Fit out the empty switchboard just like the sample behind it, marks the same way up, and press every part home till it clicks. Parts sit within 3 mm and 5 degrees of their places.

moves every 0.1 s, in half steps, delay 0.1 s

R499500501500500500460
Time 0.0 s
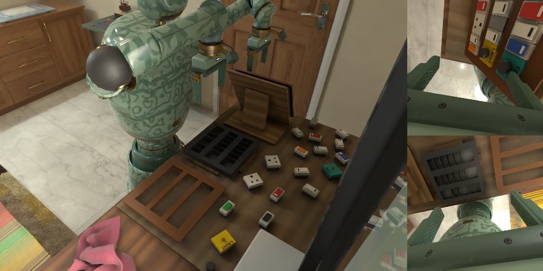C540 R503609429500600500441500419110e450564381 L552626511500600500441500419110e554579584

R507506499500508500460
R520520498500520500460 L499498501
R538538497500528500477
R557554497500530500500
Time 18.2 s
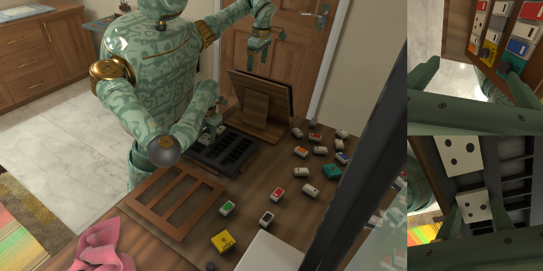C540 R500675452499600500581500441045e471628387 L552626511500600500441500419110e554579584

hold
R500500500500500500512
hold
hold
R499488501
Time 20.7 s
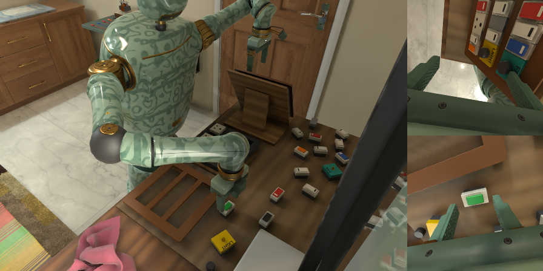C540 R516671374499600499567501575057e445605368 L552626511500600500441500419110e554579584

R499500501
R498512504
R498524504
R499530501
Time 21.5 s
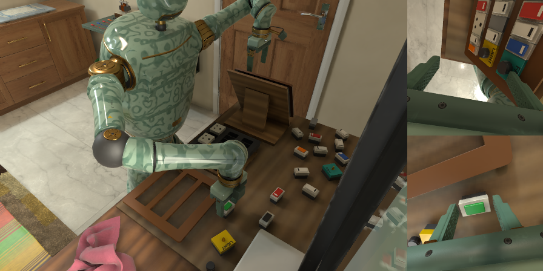C540 R516678374499600499567501574057e445609368 L552626511500600500441500419110e554579584

hold
hold
hold
R500498500500500500460
R500498500500500500460
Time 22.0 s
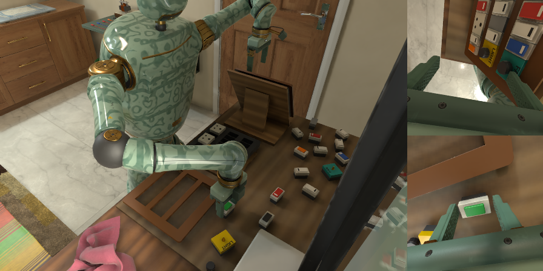C540 R516679375499600499567501574057e445609368 L552626511500600500441500419110e554579584

R500498500500500500460
R499498501500500500490
R499490501500500500490
R499472501500500500490
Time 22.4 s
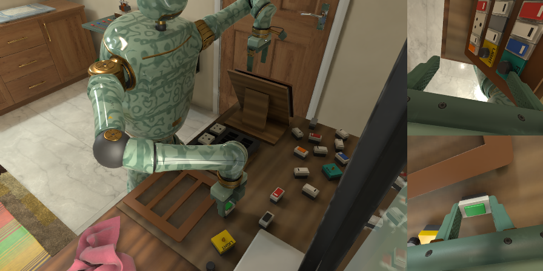C540 R516678374499600499567501574045e445609368 L552626511500600500441500419110e554579584

R501450510500512500500
R503428527500532500500
R506424557500544500500
R509432590500550500500
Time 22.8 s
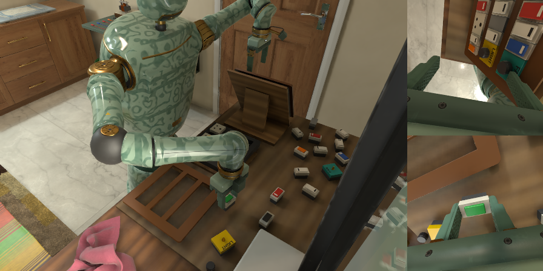C540 R516669377500600499574501567045e445605368 L552626511500600500441500419110e554579584

R512452617501552501500
R516472629501550501500
R516488632501550501500
R516496632501550499500
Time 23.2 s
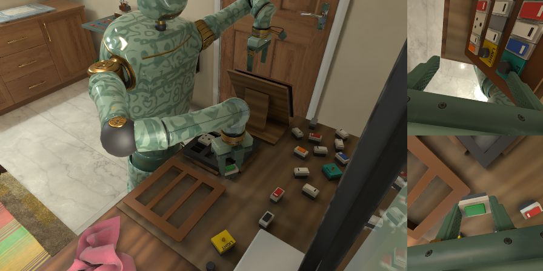C540 R519658399499600499594501535045e453602371 L552626511500600500441500419110e554579584

R516500632501552499500
R516500632501552499500
R516502635501552501500
R515504634500550500500
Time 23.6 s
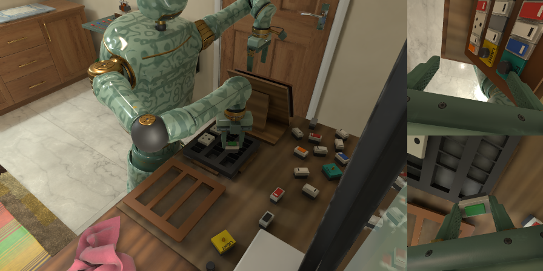C540 R523658427500600499600500498045e468606380 L552626511500600500441500419110e554579584

R515512625501550499500
R514522610501552499500
R511530583501550499500
R508536556501544499500
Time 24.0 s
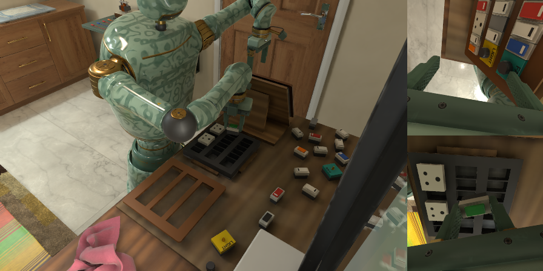C540 R526660453499600499592500462045e484612395 L552626511500600500441500419110e554579584

R503534530501532499500
R500528511
R499518501
R500508500500500500500
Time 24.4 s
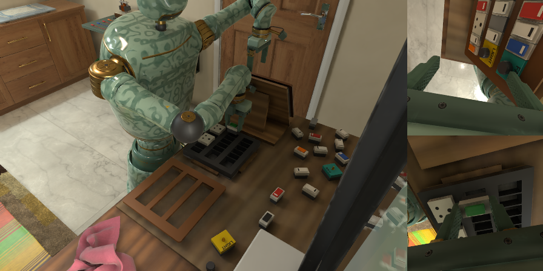C540 R527667461500600500581500441045e487619402 L552626511500600500441500419110e554579584

hold
hold
R497498500
hold
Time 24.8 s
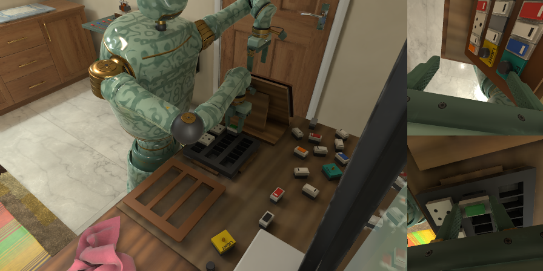C540 R527669461500600500581500441045e487620402 L552626511500600500441500419110e554579584

hold
R500502500
R500506500499500501500
R501508501
R501506501
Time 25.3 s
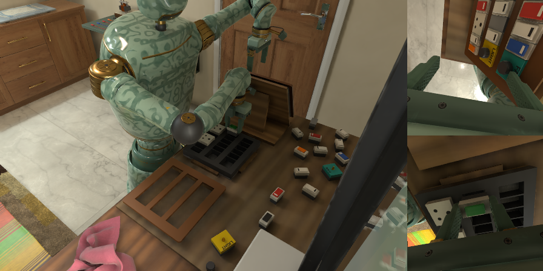C540 R527669461499600499581500441045e487620402 L552626511500600500441500419110e554579584

R500506500
R499506499
R499510499
R499510501
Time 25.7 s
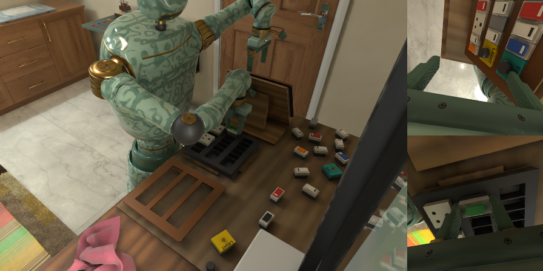C540 R527671461499600499581500441045e487621402 L552626511500600500441500419110e554579584

R499512501
R500512500
R500514500
R500514500
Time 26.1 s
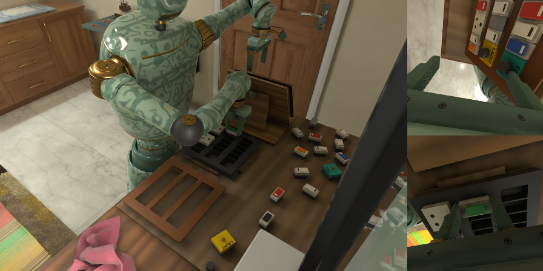C540 R527673461499600499581500441045e486622402 L552626511500600500441500419110e554579584

R497512500
R499516499
R499520499
R500522500
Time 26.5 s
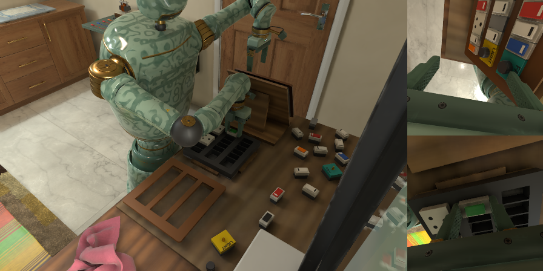C540 R527675461500600499581500441045e486623402 L552626511500600500441500419110e554579584

R500520500
R499524499
R499522499
R500500500
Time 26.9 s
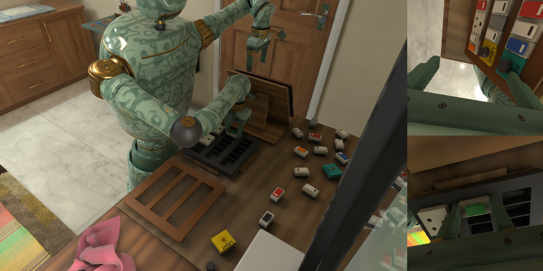C540 R527675461499600499581500441045e486624402 L552626511501600500441500419110e554579584

hold
hold
hold
hold
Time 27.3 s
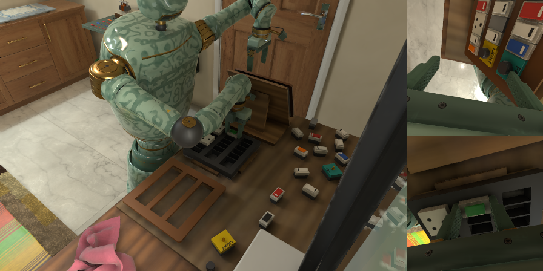C540 R527675461499600499581500441045e486624402 L552626511500600500441500419110e554579584

hold
R499500501499500499512
hold
hold
R499500499
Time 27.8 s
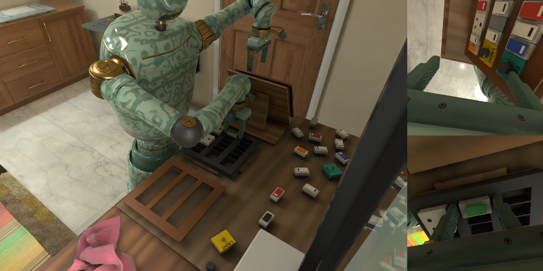C540 R527676461500600499581500441057e486624403 L552626511500600500441500419110e554579584

R499492499
R500474500501500501500
R505458487501490501500
R516452461500468500500
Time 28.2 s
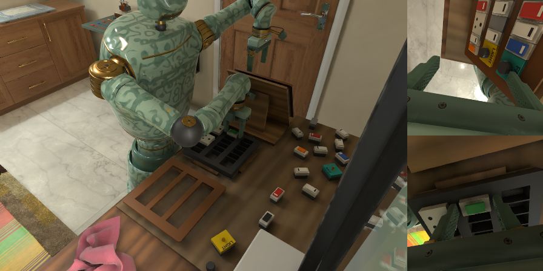C540 R527673461499600499581500441057e486622402 L552626511500600500441500419110e554579584

R527458429500452500500
R539472401500444500500
R546486384500442500500
R547494377500440500500
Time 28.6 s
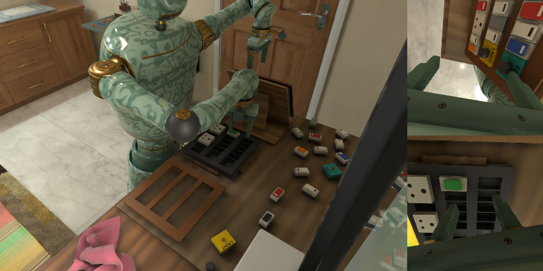C540 R533665447499600499595500468057e484613395 L552626511500600500441500419110e554579584

R547496380500440500500
R547498380499440499500
R549500379499440499500
R549502379499440499500
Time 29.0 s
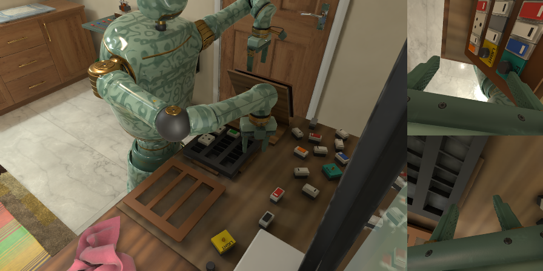C540 R543664422499600499599501512057e479606389 L552626511500600500441500419110e554579584

R546504384500440500500
R542508396499440499500
R536514415499444499500
R527520437499450499500
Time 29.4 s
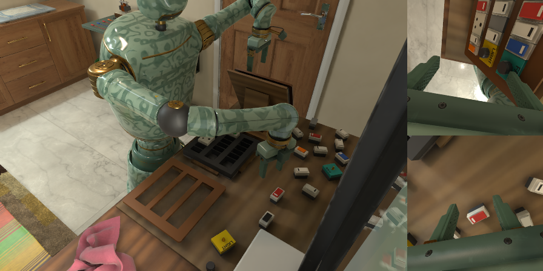C540 R552666397499600500585501553057e481604391 L552626511501600500441500419110e554579584

R517522460499464499500
R508522479499482499500
R503518494
hold
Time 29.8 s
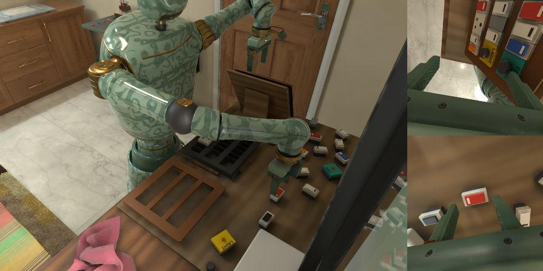C540 R556670387499600500568501573057e485606397 L552626511500600500441500419110e554579584

R500502503
hold
hold
R499512501
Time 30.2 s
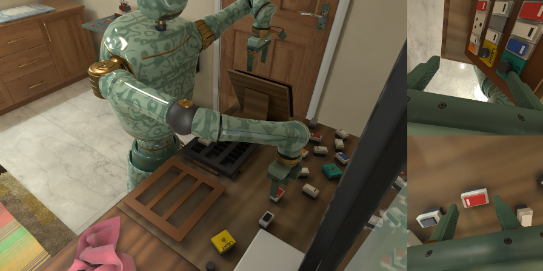C540 R556671387499600499568501573057e485607397 L552626511500600500441500419110e554579584

R499524501
R499530501
R500528500
R500520500
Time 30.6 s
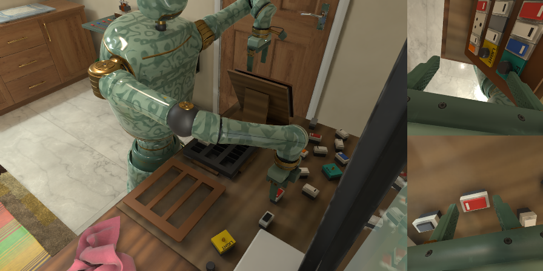C540 R556675387499600499568501573057e486609397 L552626511500600500441500419110e554579584

R500512500
hold
hold
hold
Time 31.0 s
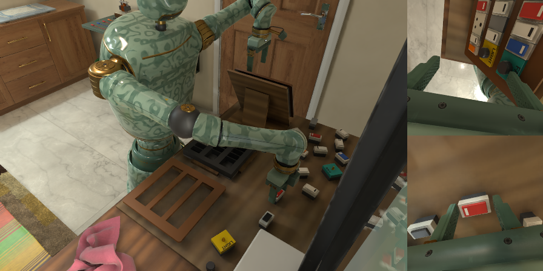C540 R557679387499600499568501573057e486611399 L552626511500600500441500419110e554579584

R499498501500500500460
R499498501500500500460
R500498500500500500460
R499498499500500500490
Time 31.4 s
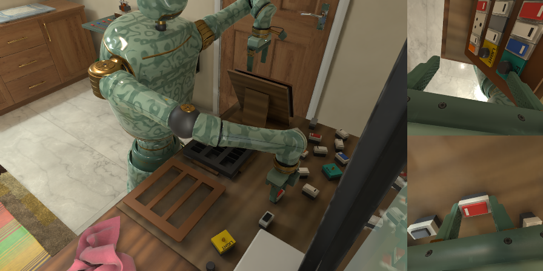C540 R557678387499600499568501573045e486611398 L552626511500600500441500419110e554579584

R499490501500500500490
R499474501500500500490
R494450511500488500500
R488428525500466500500
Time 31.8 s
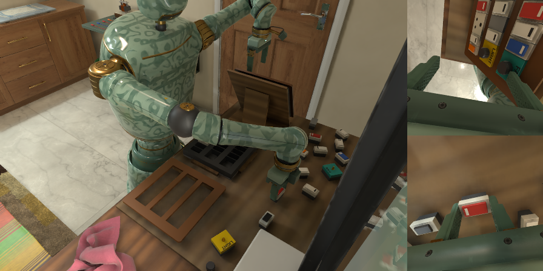C540 R556675387499600499567501574045e486610398 L552626511500600500441500419110e554579584

R475422550500444500500
R461432582501424501500
R449452604501412501500
R444472617501406501500
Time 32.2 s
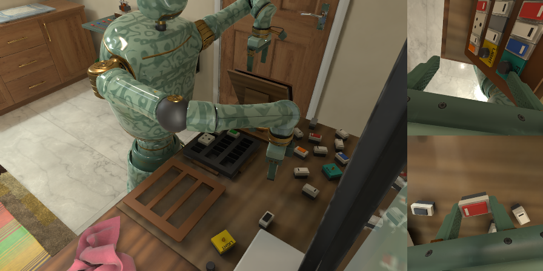C540 R551660400500600499529501596045e480600391 L552626511500600500441500419110e554579584

R443490621501406501500e489486491
R443502621500406503500e503498503
R447512614501408501500e508498509
R452522604501410501500e514500515
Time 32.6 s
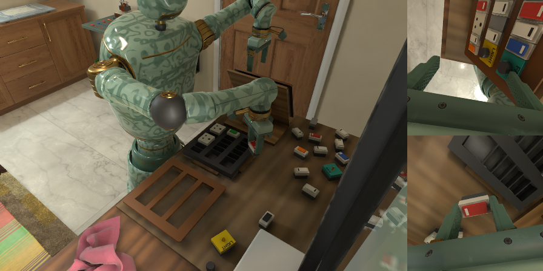C540 R539659425500600498462502592045e477595388 L552626511500600500441500419110e554579584

R463530581501422501500e516506518
R474536554501440501500e515518513
R486536529501462501500
R495530513
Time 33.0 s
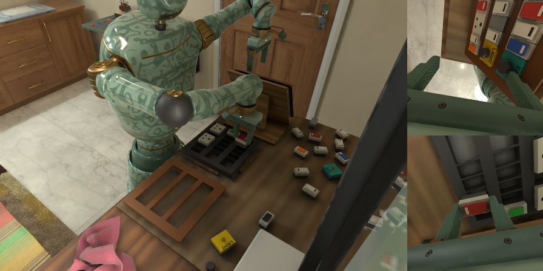C540 R533665440500600499421500562045e480597391 L552626511500600500441500419110e554579584

R498518504
hold
hold
hold
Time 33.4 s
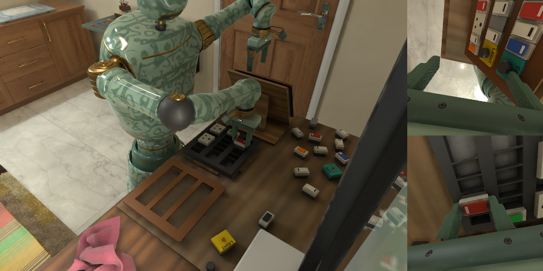C540 R532669441500600499419500559045e481599392 L552626511500600500441500419110e554579584

R500490500
R499484501
R499488501
R499496499
R500500497501500499500
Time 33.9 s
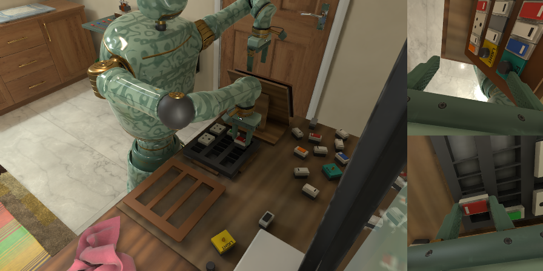C540 R532667441500600499419500559045e481598392 L552626511500600500441500419110e554579584

R500504497
hold
hold
hold
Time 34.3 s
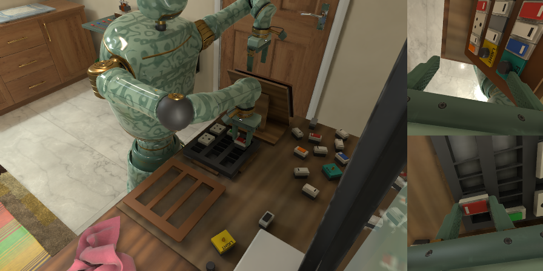C540 R533667440500600500419500559045e481599391 L552626511500600500441500419110e554579584

R499500501
R500506503
R500508503
R499506501
R499504501
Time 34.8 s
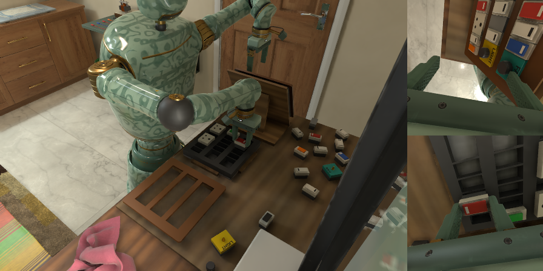C540 R533669440500600500419500559045e481599391 L552626511500600500441500419110e554579584

R499508501
R500510500
R500510500
R500510500
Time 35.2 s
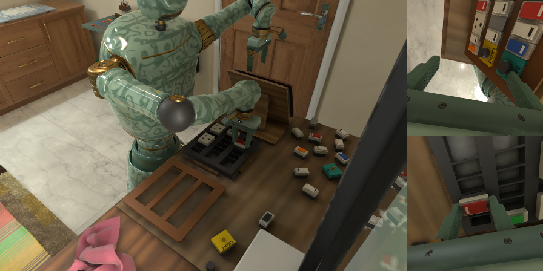C540 R533670441500600500419500559045e481600392 L552626511500600500441500419110e554579584

R499512501
R499514501501500501500
R499514501
R499512501
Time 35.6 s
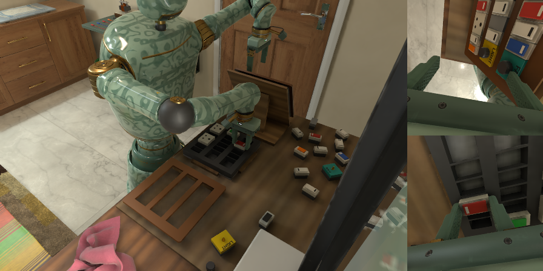C540 R532673440500600500419500559045e481602392 L552626511500600500441500419110e554579584

R499516501
R500520500
R500522500
R499518501500500500500
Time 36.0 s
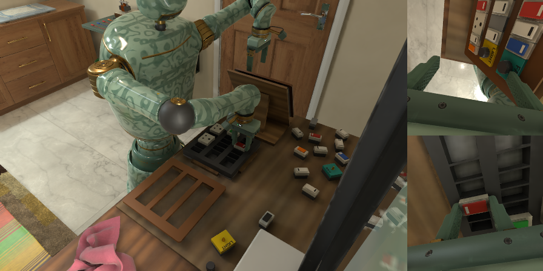C540 R532674440500600500419500559045e481603392 L552626511500600500441500419110e554579584

R500524500
R500522500
R500500500
hold
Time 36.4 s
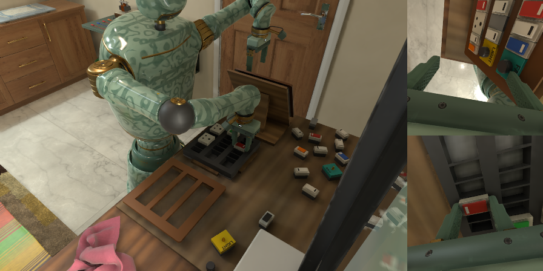C540 R532674441500600500419500559045e482603392 L552626511501600500441500419110e554579584

hold
hold
hold
hold
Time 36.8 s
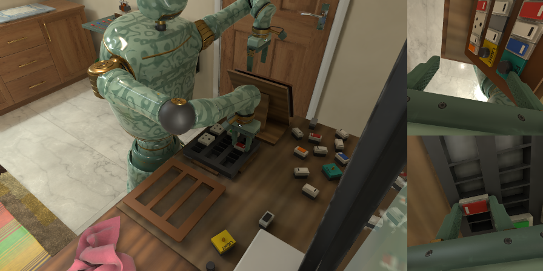C540 R532674441500600500419500559045e482603392 L552626511500600500441500419110e554579584

R500500500500500500512
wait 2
R499500501
R499496501
R499480501
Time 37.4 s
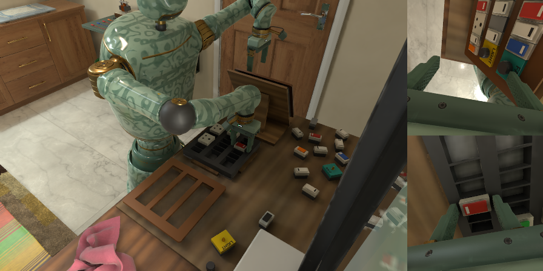C540 R533674441500600500419500559057e482603392 L552626511500600500441500419110e554579584

R496462493
R490456463500506500500
R484460430500510500500
R477474399500512500500
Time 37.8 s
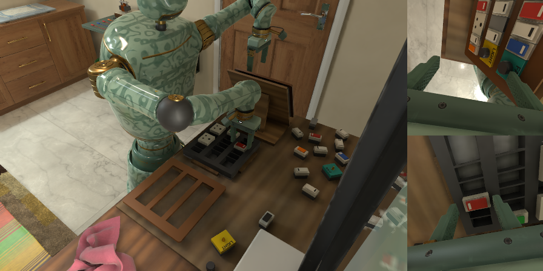C540 R532668437500600500420500560057e479599390 L552626511500600500441500419110e554579584

R472486379500512500500
R470496370500512500500
R468498369499512501500
R470498370499512501500
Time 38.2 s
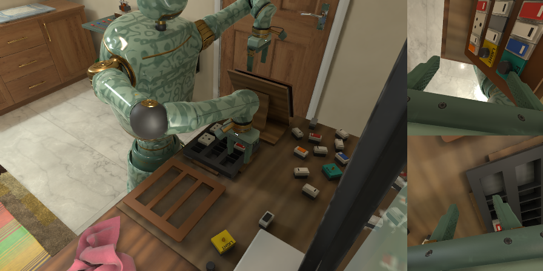C540 R526665413500600500426500567057e465596378 L552626511500600500441500419110e554579584

R470498370500512500500
R470500370500510500500
R470500370499510501500
R471500369499512501500
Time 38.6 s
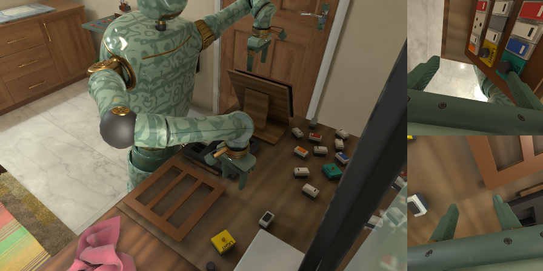C540 R520665386500600501432499573057e450595370 L552626511500600500441500419110e554579584

R472502373497512500500
R475506384497512500500
R477512401499512499500
R483518426499512499500
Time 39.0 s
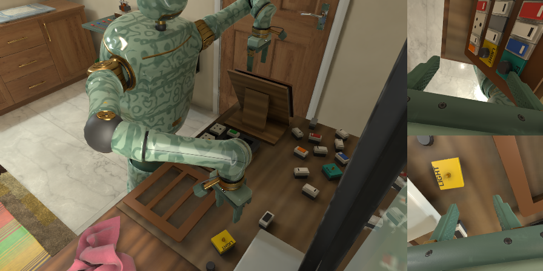C540 R514665359499600500438499578057e444596368 L552626511500600500441500419110e554579584

R488522449497512500500
R495522474
R499518490
R500510500
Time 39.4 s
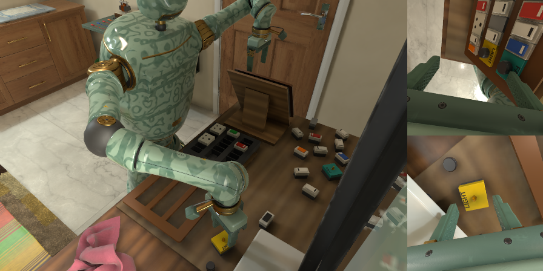C540 R511670347499600500444500583057e443599368 L552626511500600500441500419110e554579584

R499502501500500500500
hold
hold
R501512501
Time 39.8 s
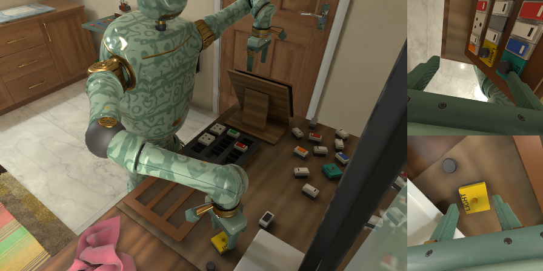C540 R511671347499600500444500583057e444600368 L552626511500600500441500419110e554579584

R501526501
R500532500
R500528500
R499518501
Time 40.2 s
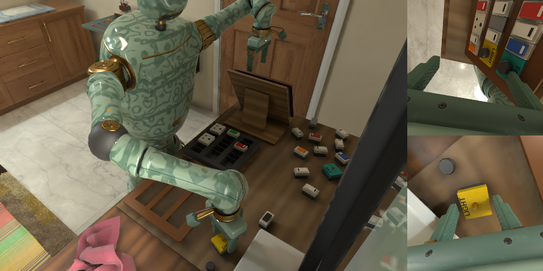C540 R511676347499600500444500583057e445602368 L552626511500600500441500419110e554579584

R499512501
hold
hold
hold
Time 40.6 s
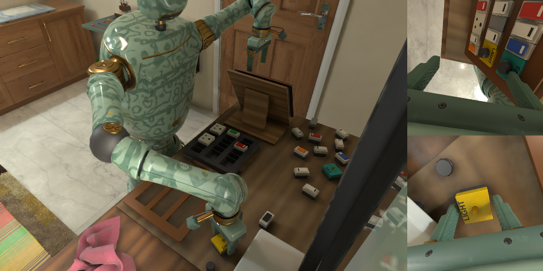C540 R511679347499600500444500583057e445604368 L552626511500600500441500419110e554579584

R499498501500500500460
R499498501500500500460
R499498499500500500460
R499498499500500500490
R499490501500500500490
